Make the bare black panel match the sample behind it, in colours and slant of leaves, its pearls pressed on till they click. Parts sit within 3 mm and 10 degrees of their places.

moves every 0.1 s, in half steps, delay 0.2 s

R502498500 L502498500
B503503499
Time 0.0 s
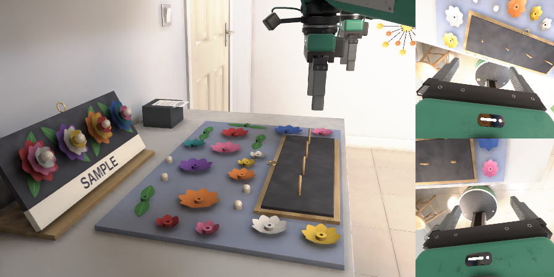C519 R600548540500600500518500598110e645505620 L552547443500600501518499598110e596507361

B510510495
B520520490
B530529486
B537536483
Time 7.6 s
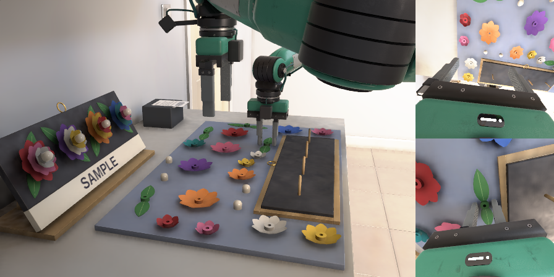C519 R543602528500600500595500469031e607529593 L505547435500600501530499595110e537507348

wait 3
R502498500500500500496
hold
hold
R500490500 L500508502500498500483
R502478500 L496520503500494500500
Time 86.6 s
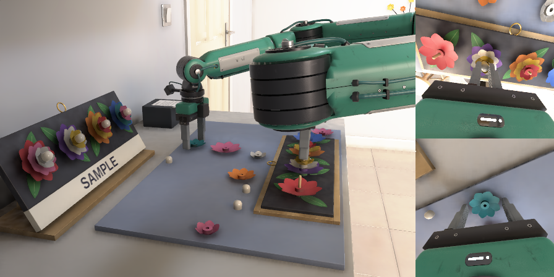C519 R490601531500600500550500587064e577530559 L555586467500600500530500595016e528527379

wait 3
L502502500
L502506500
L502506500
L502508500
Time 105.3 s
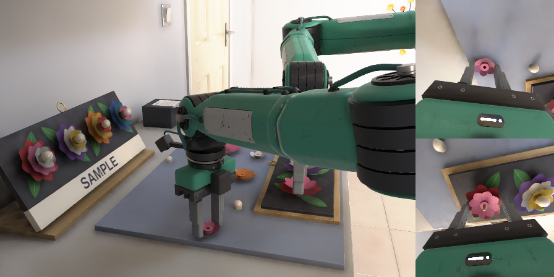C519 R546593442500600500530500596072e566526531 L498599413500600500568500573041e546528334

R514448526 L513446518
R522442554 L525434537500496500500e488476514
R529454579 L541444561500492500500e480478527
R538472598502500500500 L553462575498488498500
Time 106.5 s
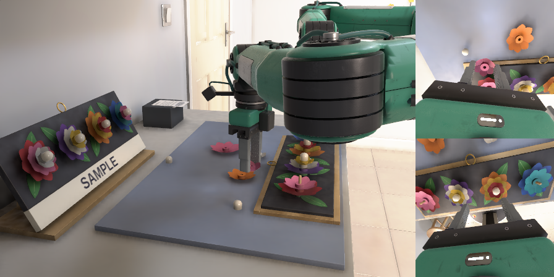C519 R565576491500600500530501596072e591516580 L525583452500600499550501587041e532523359

R541488605e602492581 L558492583502484500500
R541488603e607492572 L558492583500486500500
R541488603502500500500e614492565 L558490583500486500500
R541488605e621496558 L560492582502484500500e493502592
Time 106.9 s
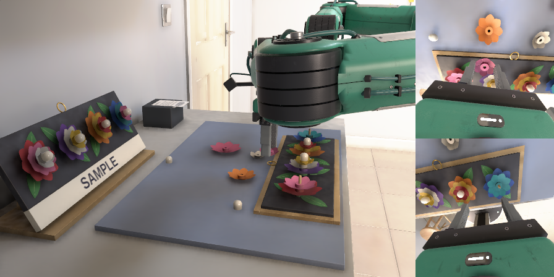C519 R573574511500600499530501596072e608516594 L536582468500600500540500591041e529524373

R539488604e622500548 L558492581502484500500e497496591
R540486601 L558490581500484500500
R540488601 L560494581500484500500
R538486602 L558492581502486502500
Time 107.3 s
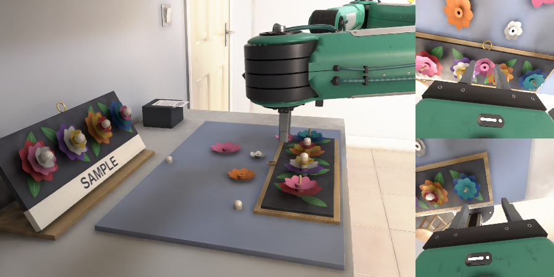C519 R583571537500600500530501596072e641515609 L550580488500600499528501596041e527523398

R541488603 L558492583502486502500
R540486599 L557492579502484500500
R537486594 L555496575500484500500e524498585
R532488584e584502492 L548502566500486500500
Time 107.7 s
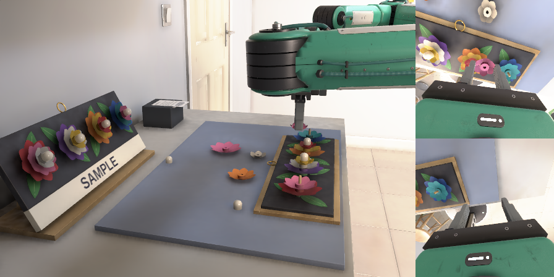C519 R592569560500600499530501596072e668517611 L563579506500600499516501599041e531524419

R526490571 L538510553502486500500
R522492554 L530516538502488500500
R515496534 L517518518
R509494519 L507514505502498502500
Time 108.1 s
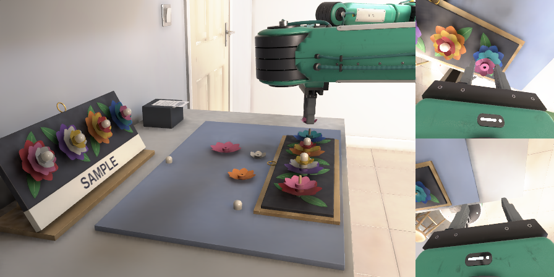C519 R598567576500600500530500596072e684517609 L571581519500600499506501600041e536525433

R505496507
L502500498500498500500
hold
hold
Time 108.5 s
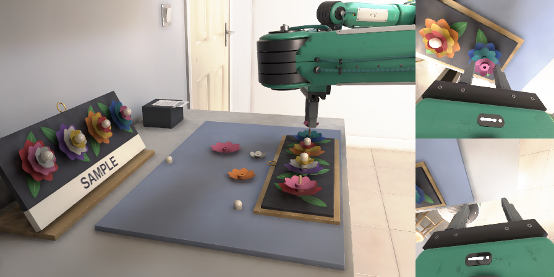C519 R599567579500600500530500595072e686517609 L572583520500600500504500600041e536526434

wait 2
R501496496 L499500496
R499496494 L499500494
R499498494 L501498494
L501498496
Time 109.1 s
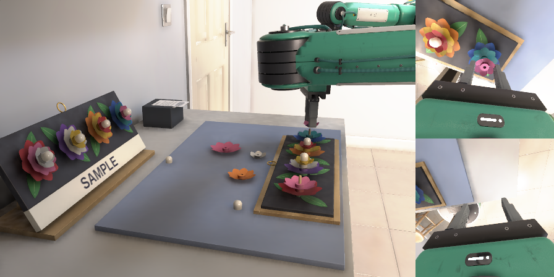C519 R599567578500600500530500595072e686517609 L572583520500600500504500600041e536526433

hold
hold
hold
L500502498
R501496496 L500506498
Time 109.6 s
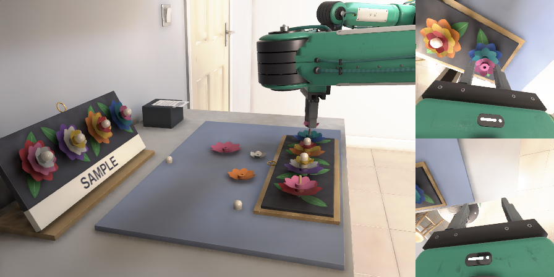C519 R599567578500600500530500595072e685517609 L572583519500600500504500600041e536526433

L502508498
L502508498
L502510498
L502510498
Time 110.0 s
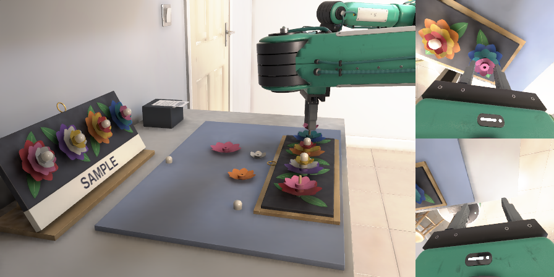C519 R599567578500600500530500595072e685517609 L572585519500600500504500600041e536527433

L502510498
L502510498
L502510498
L502508498500500500510
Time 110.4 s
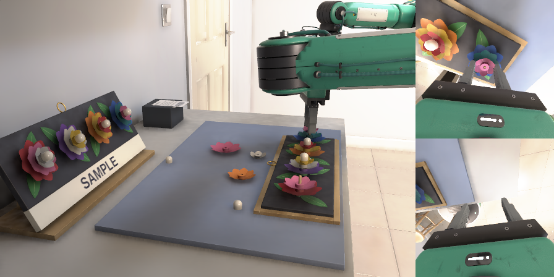C519 R599567578500600500530500595072e685517609 L572588519500600500504500600041e536529433

L502504498500500500509
hold
hold
hold
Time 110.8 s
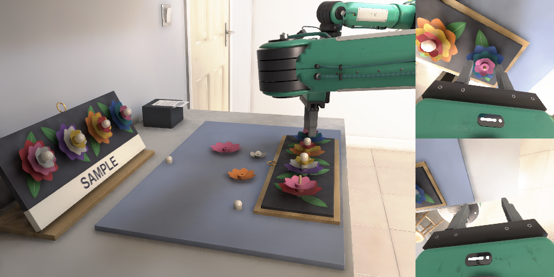C519 R599567578500600500530500595072e685517609 L572589520500600499504501600050e537530433

hold
L500484498
L495468497502500500479
R502498498 L468462490502502500500
L437464485500504500500
L416480479500506500500
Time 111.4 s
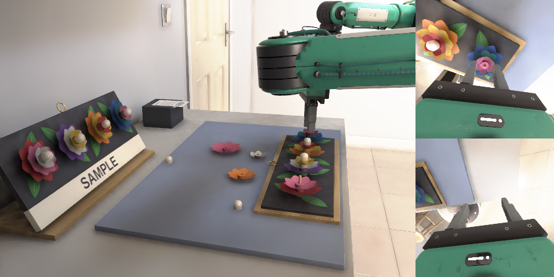C519 R599567578500600500530500595072e685517609 L571585519500600500505500600029e536528433

L406496477500506500500e485490462
L400504476500506502500
L400504478500508502500
L402506477500508500500
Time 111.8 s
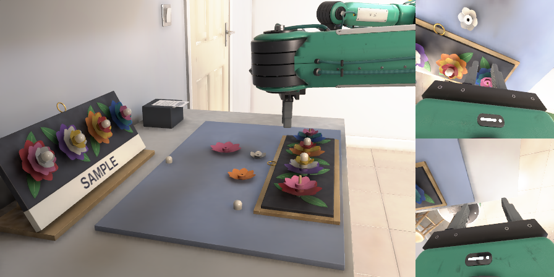C519 R599567578500600500530500595072e685517609 L549582515500600500509500600029e532525423

L400508476500508500500
L402508477500508500500
L400506478500506502500e497496490
L402506477500506502500e499496490
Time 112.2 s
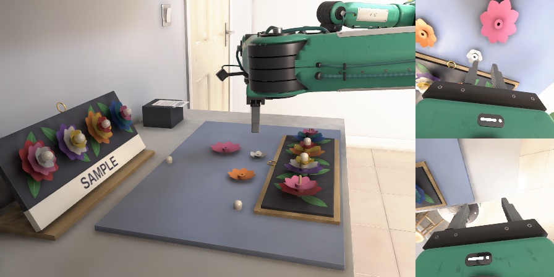C519 R599567578500600500530500595072e686517609 L527584510501600500516500599029e530526417

L400506476500508502500e500500498
L402508475500508500500e503504504
L400506478500506500500e506504511
L402506477500506502500e505502523
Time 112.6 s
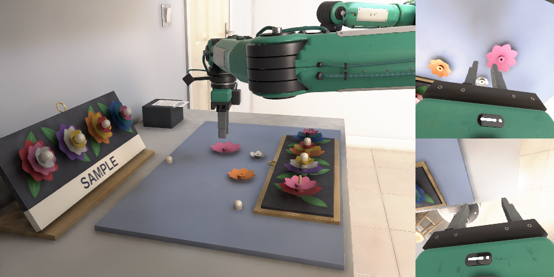C519 R599567578500600500530500595072e686517609 L505586506500600500521500598029e530526416

L402508477500508502500
L408510480500508502500
L419516483500508502500
L441524486500506502500
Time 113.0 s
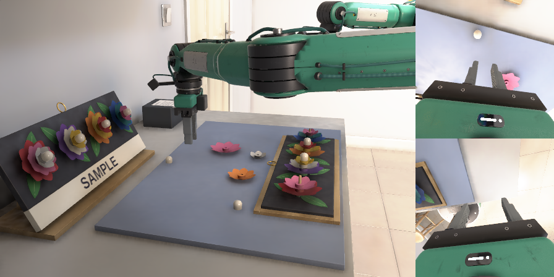C519 R599567578500600500530500595072e686517609 L486588502501600500525500597029e531526419

L460528489500504502500
L481524495500504502500
L495516497
L502508498
